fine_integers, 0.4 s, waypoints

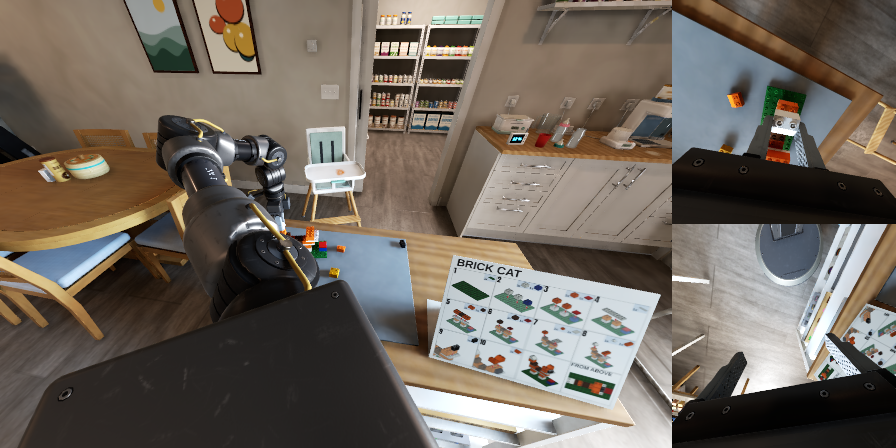R 364 -130 370, 0 0 -100, 0 100 0, 110. L 148 770 155, 0 -1 -100, 34 94 0, 31. Base. Head 67 39. Camera 83 79 690, 30 72 -63, 92 -39 0
36403,-12952,36981,-2,31411,8,11000,14757,77030,15487,5403,30907,-72,3086,0,0,0,11713,6790

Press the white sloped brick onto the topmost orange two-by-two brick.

36432,-12968,36943,-4,31419,5,11000,14724,77190,14466,5350,30901,-7,0,-1,1,-1,11706,6791
